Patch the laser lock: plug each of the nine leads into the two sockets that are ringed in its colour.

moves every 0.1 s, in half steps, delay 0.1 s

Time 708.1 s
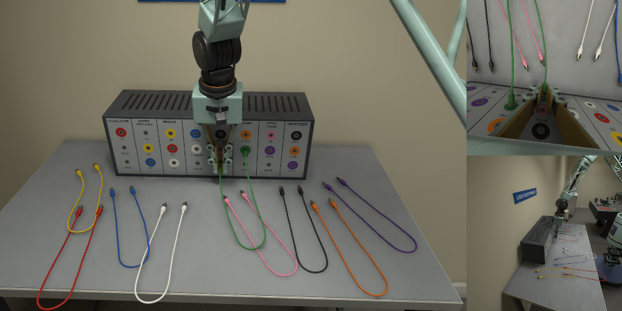C533 R489635447500599511400500504012e512452378

R500500516
R501500518
R501500520504500501500
R501500522506500501500
hold
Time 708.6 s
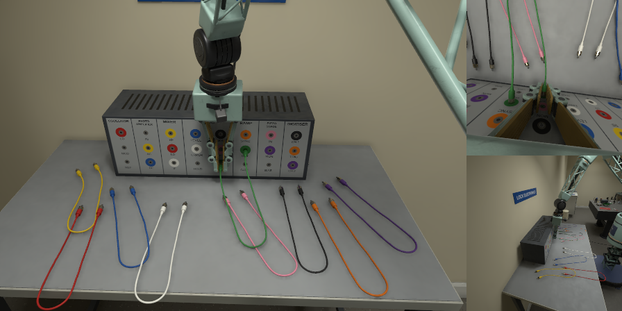C533 R489635449500600510400500503012e513453380

R500500514
hold
hold
R499500508502500500500
R500500502500500500510
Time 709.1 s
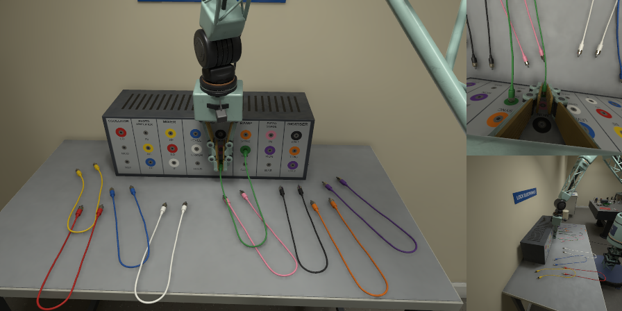C533 R489635450500599510400500503012e513453380

R500500500
hold
hold
R498498500
R499490496
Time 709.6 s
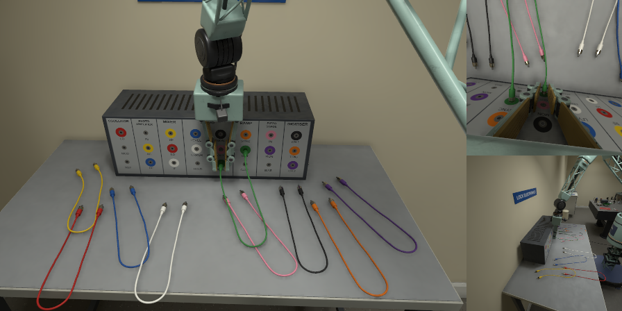C533 R489635450500599510400500503022e513453380

R498480488
R492474475
R479474461500502500500
R460488444498504500500
R445504431494504499500
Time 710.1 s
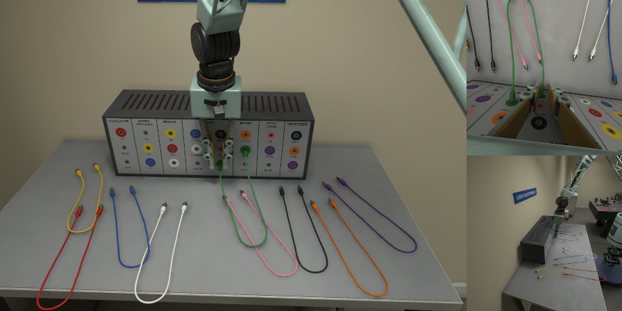C533 R487630445500599511400499504022e512448375

R436520428494504499500
R436526428494504499500
R441530433494504501500
R448530442
R460532454496502501500
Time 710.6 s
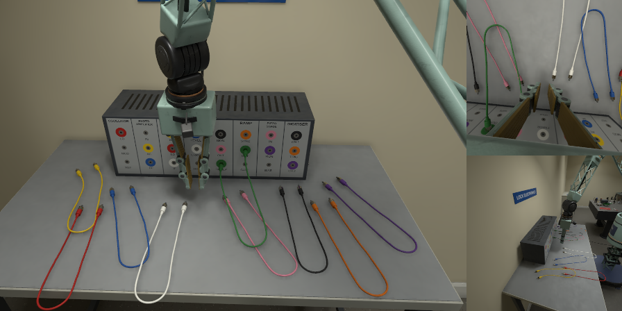C533 R471635427501600507400500508022e499448369

R470532467
R484528484
R497520495
R500508500498500502500
R500502500
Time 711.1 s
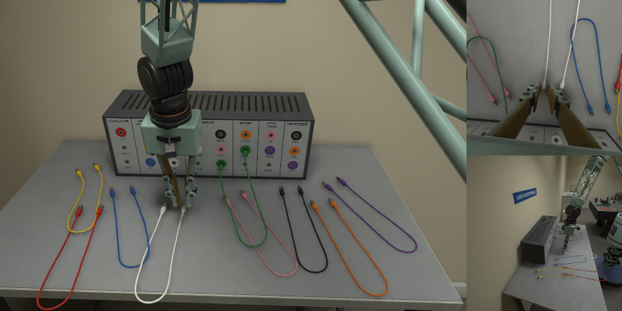C533 R465642419501600506400501509022e492452369

hold
hold
R500512500
R500524500
R500528500
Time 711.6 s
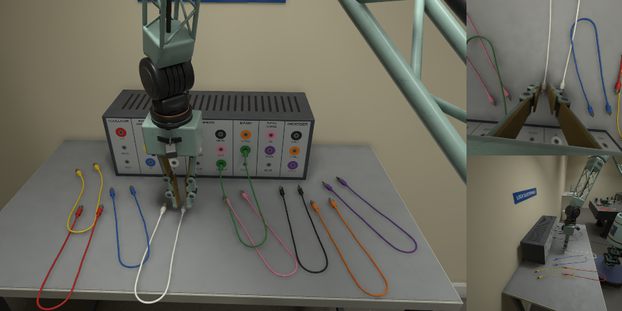C533 R465643419501600505400500509022e492453370

R500522500
hold
hold
R500500500
R500500500500500500478
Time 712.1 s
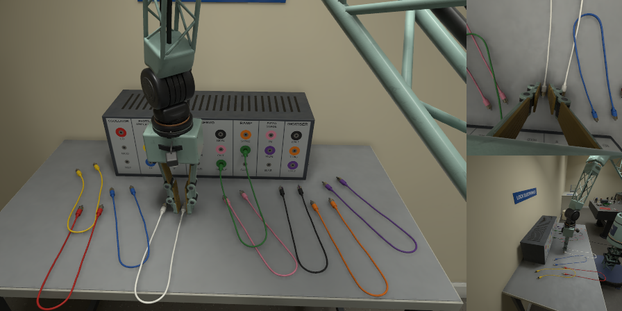C533 R465647419501600505400500509022e491457372

hold
hold
hold
hold
hold
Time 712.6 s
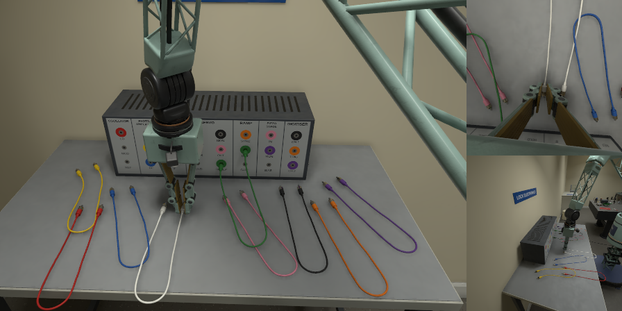C533 R464647419501600505400500509012e491457372

R500490502
R501476506
R507458523500498500500
R512446544
R517440561498496500500
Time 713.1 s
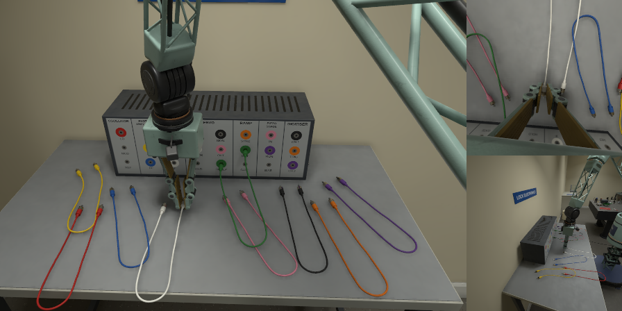C533 R465643421500600506400500508012e493453370

R520438572498496500500
R520442574500494500500
R518448569
R514460557
R511470546502498498500
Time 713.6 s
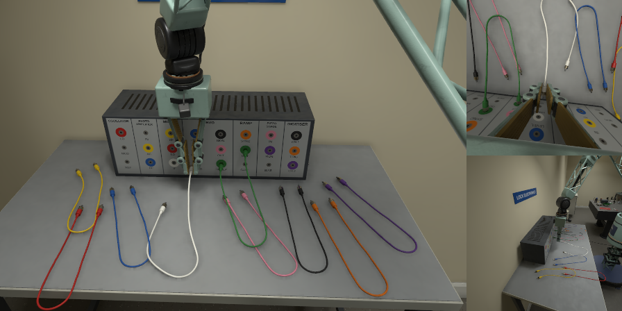C533 R470627439500600504400500504012e502449372

R505484533
R501494520
R501500510
hold
hold
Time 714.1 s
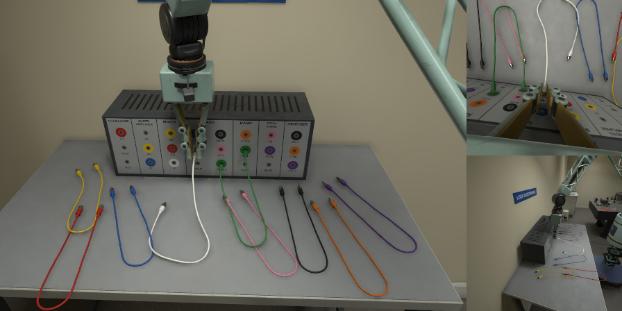C533 R471623447501600504400500503012e505449373

hold
R499500504
R501500510
R500502512
R500502514
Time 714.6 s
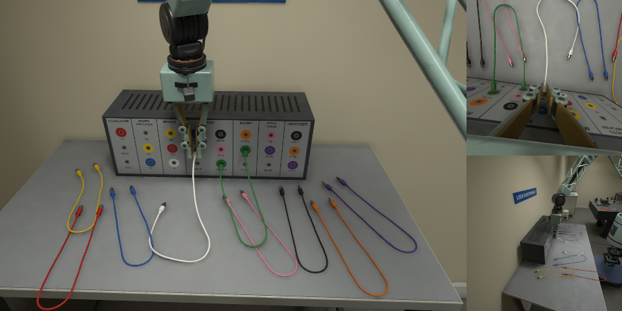C533 R471623448501600505400500503012e505450373

R500500516
R501500520
R501500520506500503500
R501500520
R500500516504500501500
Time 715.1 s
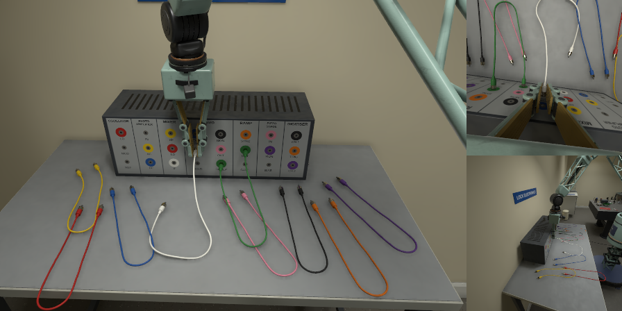C533 R471623450500600504400500504012e505451375

hold
hold
hold
R499500508504500501500
R500500502502500500510
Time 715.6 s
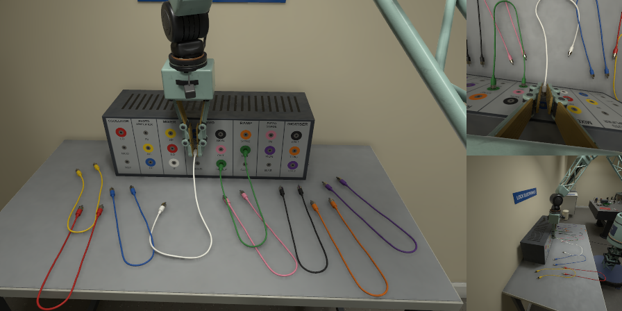C533 R471623450500600504400500504012e505452375

hold
R502500502
hold
R498498498
R499488494
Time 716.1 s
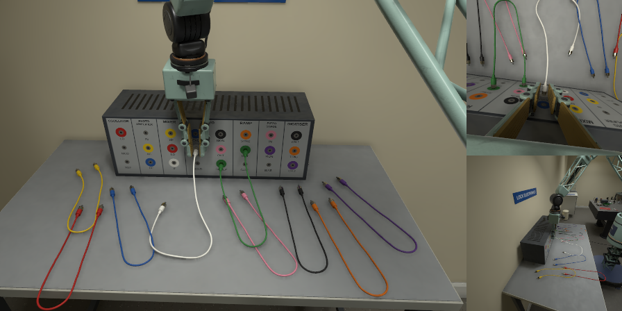C533 R472623451500600504400500504022e506451375

R498476486
R490464468500502500500
R479468450500504500500
R463494436500508500500
R450524424498512500500
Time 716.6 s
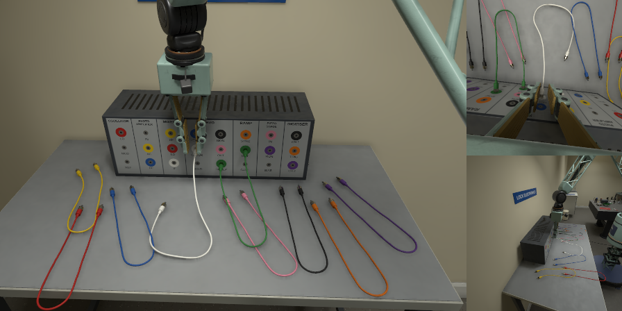C533 R469617444500600505400499505022e505445369

R443550423498514498500
R442560427498514498500
R447568434498514500500
R454570443500512502500
R468564457500508502500
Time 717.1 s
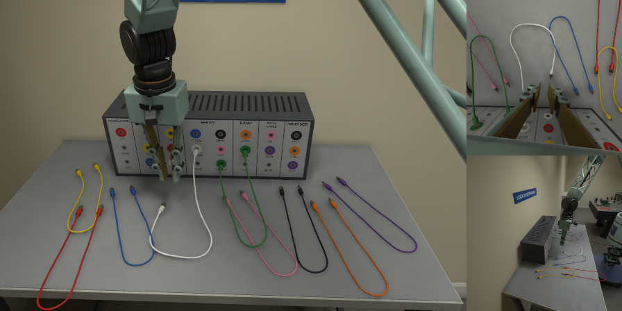C533 R455629425502600505401501517022e491448364

R478554473500506502500
R490542488
R497526495
R500512498
hold
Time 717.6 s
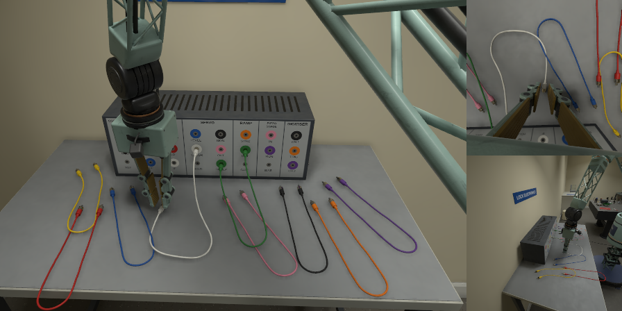C533 R450642419502600506402500522022e483456366

hold
hold
R500512502
R500522502
R500528502
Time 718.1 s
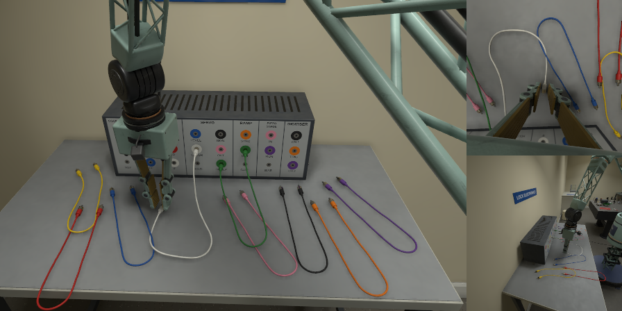C533 R450644419501600505402500522022e483456366

R500522500
hold
hold
R500500500500498500490
R500502500500498500478
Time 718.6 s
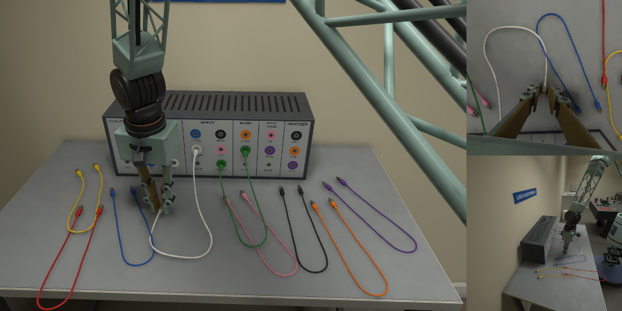C533 R450647419501600505402500522022e482460368

hold
hold
hold
hold
R500484500
R501470506
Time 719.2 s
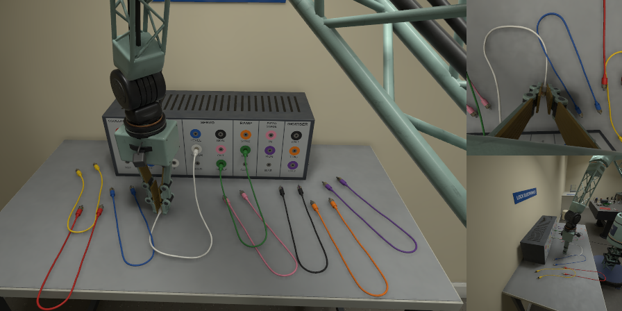C533 R450648419501600505402500521012e482460368

R504454531498494500500
R507454562498486500500
R513464589498482500500
R516476599500480500500
R513488591502484502500
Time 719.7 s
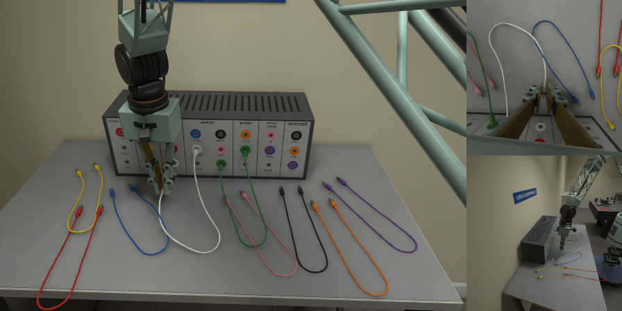C533 R452637430501600504401501513012e488457370

R510492572502488500500
R505496549
R502500531
R500502514
hold
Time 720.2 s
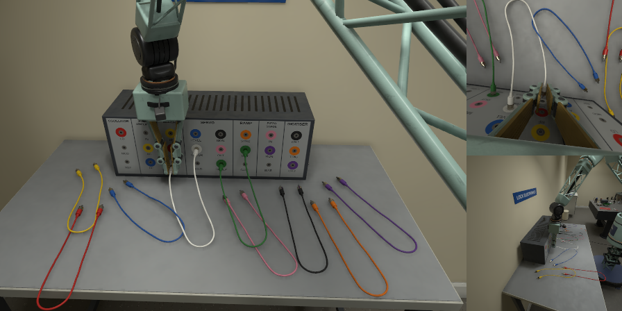C533 R454635447500600503400500504012e492462377

R500500500502500500500
hold
hold
hold
R499500504
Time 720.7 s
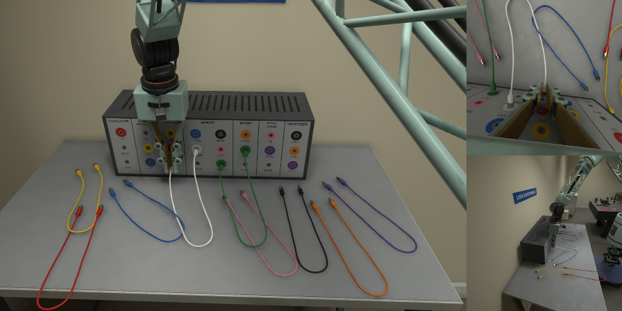C533 R454635448500600505400500504012e492462377

R501500508
R500500512
R500500514
R500500516
R501500518504500501500
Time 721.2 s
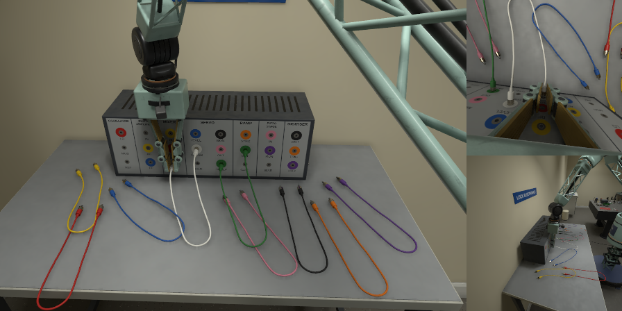C533 R454636450501600504400500504012e492463378

R501500520
R501498522
R499498518504500501500
hold
hold
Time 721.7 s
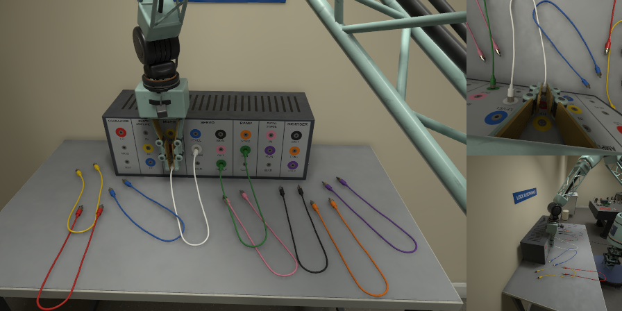C533 R454636451500600504400500504012e493464379

R499498508502500500500
R500498502500500500510
R500498502
hold
hold
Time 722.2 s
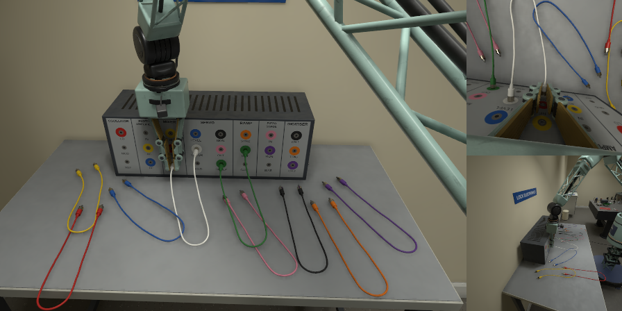C533 R454635452500600504400500504017e493464379

R500498498502500500515
R501488496
R497476493
R481470489500496500500
R462476484502488500500
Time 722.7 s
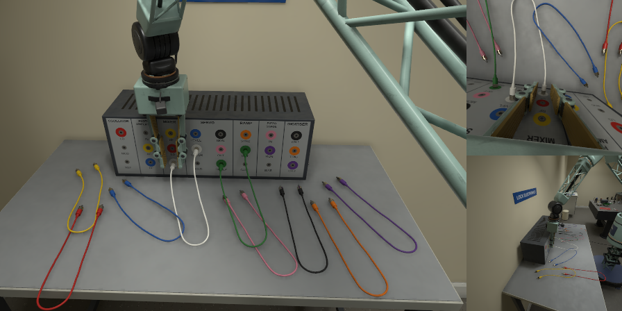C533 R453632451500600505400500503037e493462377

R442492483506478501500
R432506482508470501500
R426518481508466501500
R424522483510464503500
R430524484510464503500
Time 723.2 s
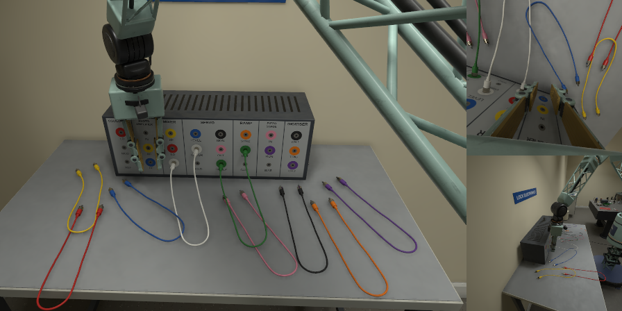C533 R437632446498599510402500479037e485461372

R436528485510468503500
R443530488508476503500
R455532489506484503500
R473528494
R490522497
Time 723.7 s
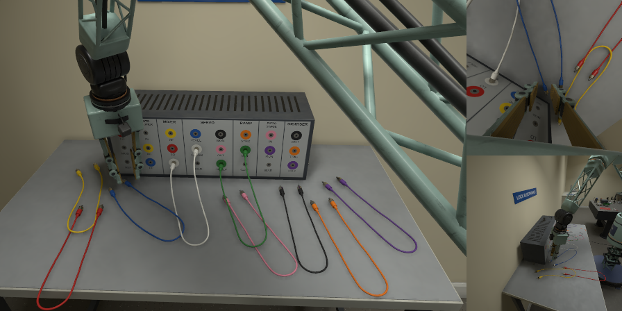C533 R422640443494599516409501458037e475466369

R500510502
hold
R500500500500498502500
hold
hold
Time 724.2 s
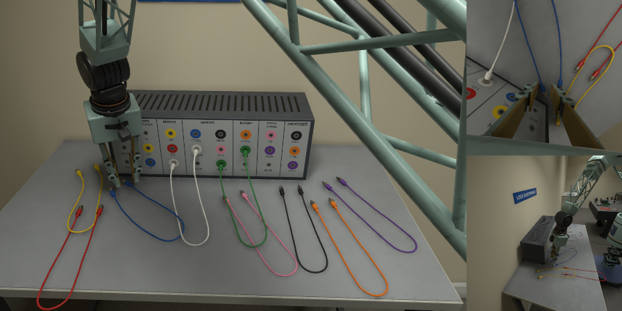C533 R421642443493598516410500457037e474468369

R498512500
R498524500500498500500
R498528500
R500522498
R500512498
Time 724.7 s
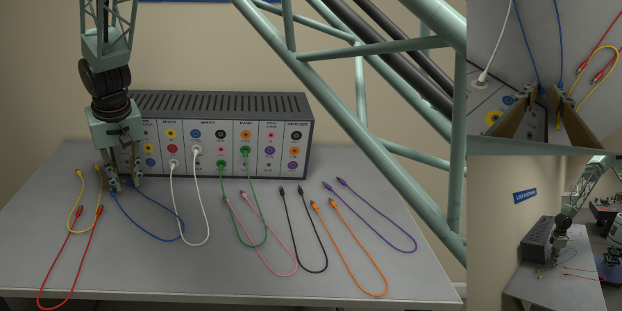C533 R421646442492599516410500456037e473471371

hold
hold
R500502500500500500490
R500502500500500500490
R500502500500500500490
R500502500500500500469
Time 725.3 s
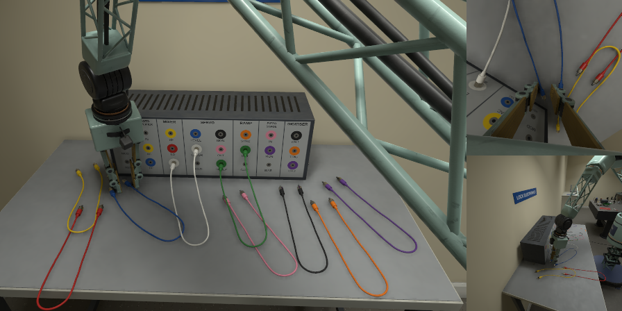C533 R421647442492598516410500456027e473472371

hold
hold
hold
hold
hold
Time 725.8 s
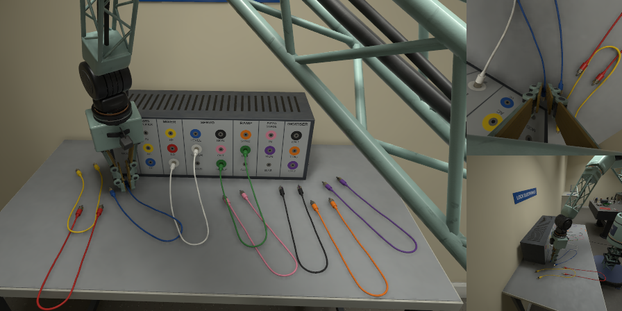C533 R421647442492598516410500456012e473472371

hold
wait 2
R500486498
R505472497
R525452494500506500500
R548442493498512500500
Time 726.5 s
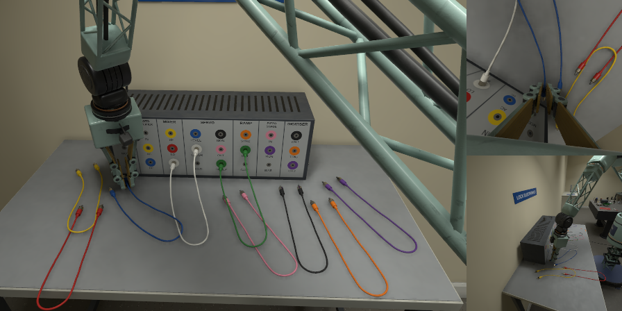C533 R422643442492598516410500456012e474470370

R568432494498520500500
R582434494496526499500
R591442497496530497500
R593444497495530495500
R593446497495530495500
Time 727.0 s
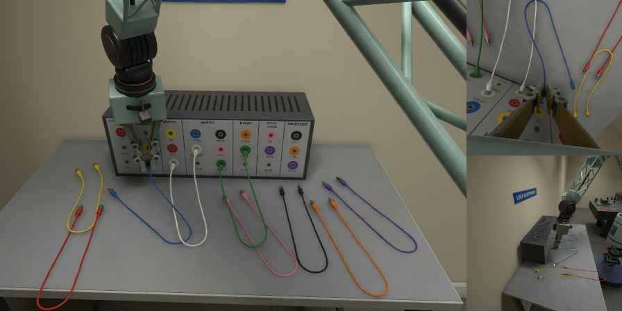C533 R442627440494598517403498476012e486453366

R593446499497530495500
R591448501498530498500
R585452500496526497500
R572460502497518495500
R556470504
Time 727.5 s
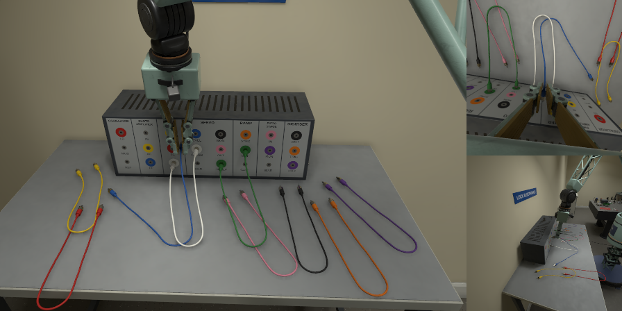C533 R465613440498599516400498501012e502439362

R533484511499504496500
R514494514
R503500510
hold
hold
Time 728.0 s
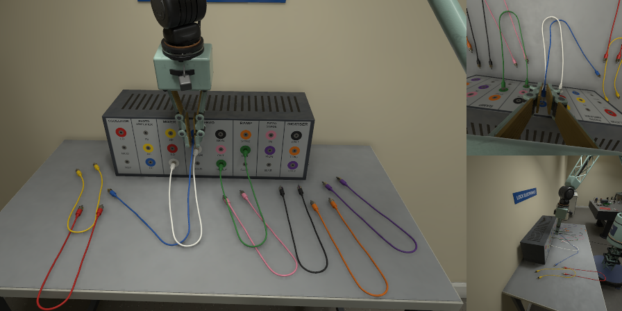C533 R471610442501599515400500504012e506437362

hold
R499500506
R501500510
R500500512
R502500512
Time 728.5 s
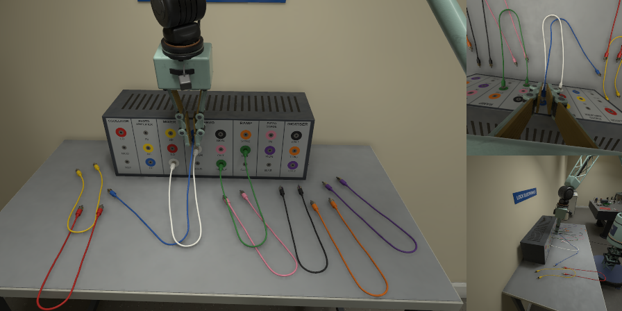C533 R471610444501599515400500504012e506437362

R502500516502500500500
R501500518504500501500
R499500520
R499500522506500501500
R499500520
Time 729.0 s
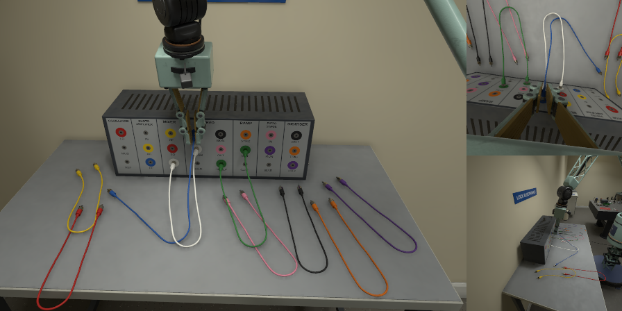C533 R471610446501599515400500504012e507438363

hold
hold
R499500508502500500500
R500500502500500500510
R500500500
hold
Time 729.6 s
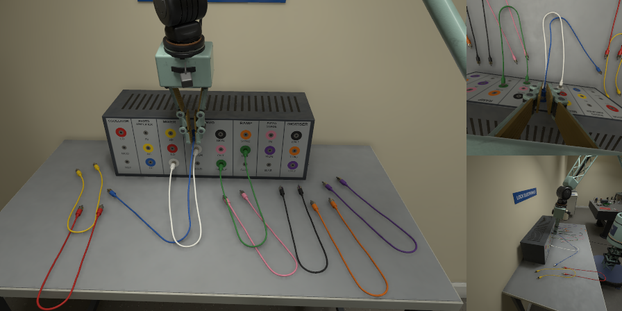C533 R471610446500599514400500504012e507439364

hold
R500498500
R500488498
R497476493
R482470487500498500500
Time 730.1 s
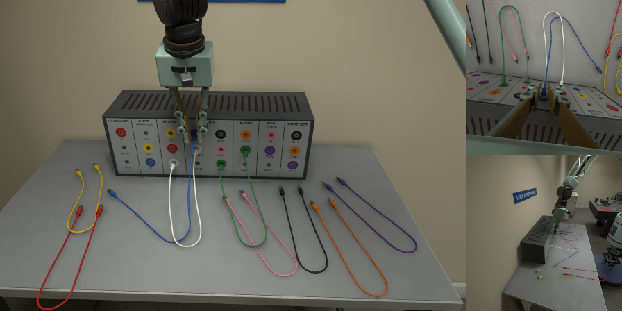C533 R471609446500599515400500504022e507438363

R464476485500494500500
R440498485498484498500
R423522485496472497500
R415542486494466499500
R417548488494464499500
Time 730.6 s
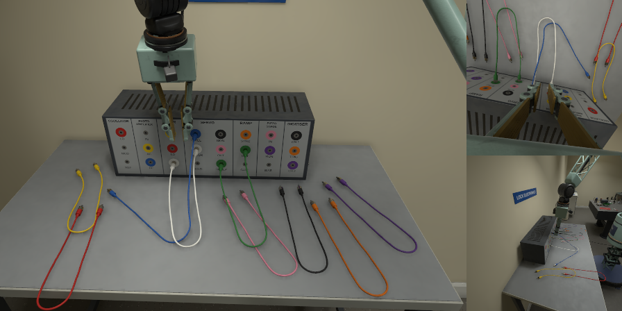C533 R460607442500599514400501492022e501438360

R421548488496462499500
R421552488496462501500
R423552489496462501500
R423554491496462501500
R425554489498462502500
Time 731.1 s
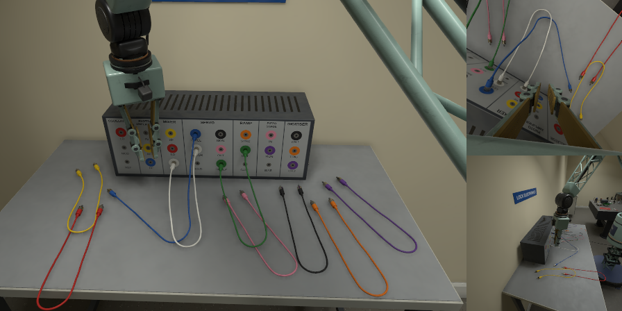C533 R439620439498600509409502459022e487451364

R426554491498464502500
R426554491498466502500
R428556492496468501500
R441550491497478504500
R456546494499488504500
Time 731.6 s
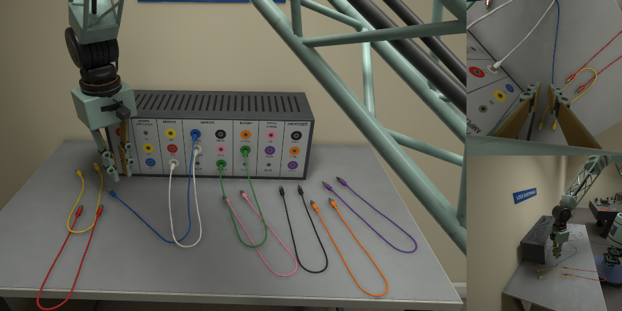C533 R419634437498600504427501432022e473467368

R474534496
R490524499
hold
hold
R500500500
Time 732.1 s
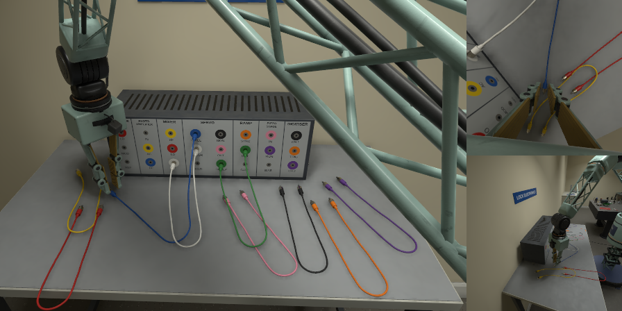C533 R413642436497600503431500428022e469474369

hold
hold
hold
R500512498
R499522494
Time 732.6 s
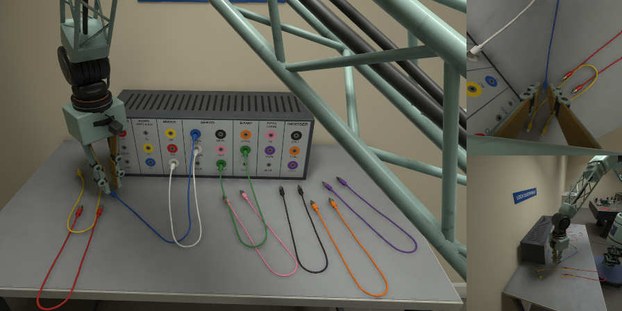C533 R413642436496600503431500428022e469474369

R499528494
R498522498
R500512500
hold
hold
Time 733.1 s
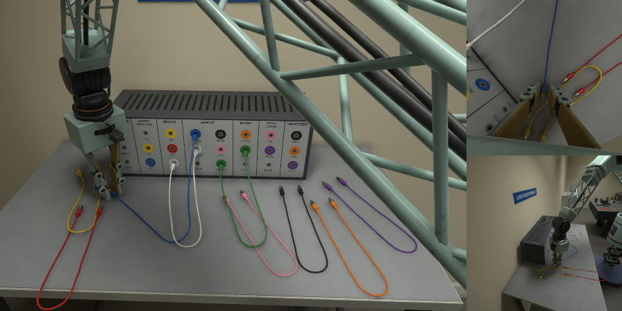C533 R412648435496600503431500428022e467477370

R500500502500500500478
hold
hold
hold
hold
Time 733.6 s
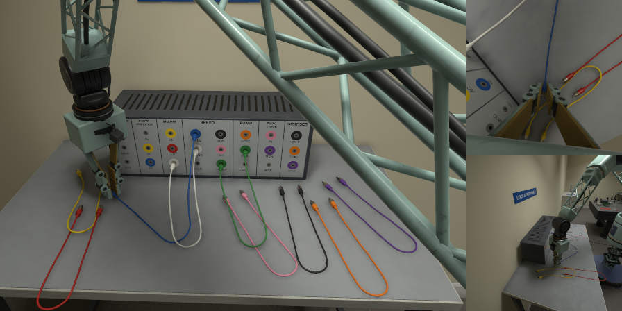C533 R412647435496600503431500428012e467477370

hold
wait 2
R500488500
R502474500500502500500
R506460503500512500500
R513458506500522500500
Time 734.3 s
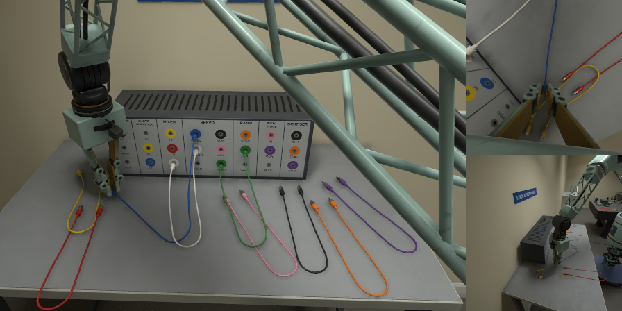C533 R413643435496600504428500430012e469473369

R521464509498530498500
R525470510498536498500
R529482512498538500500
R532488515498538500500
R536492517498536500500
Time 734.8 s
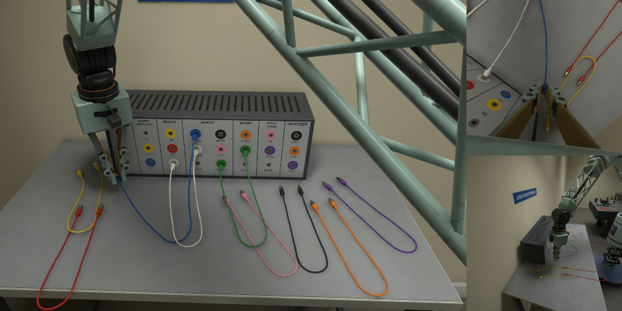C533 R420636438497600504410499457012e474468369

R538496518498536498500
R538498518500536498500
R536500515500536498500
R534500515500536498500
R534500517500532498500
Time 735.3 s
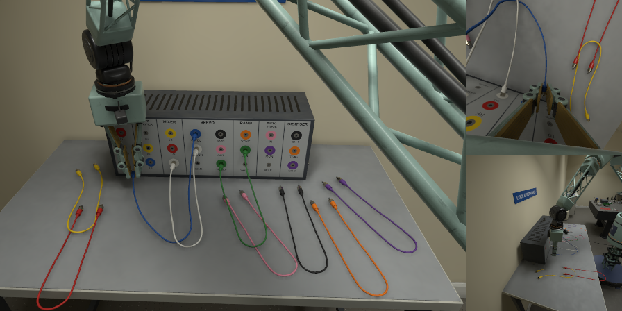C533 R429635442499600504401499486012e478467371

R534500519500526498500
R534502519500518498500
R523502520500510500500
R512500518
R502498512
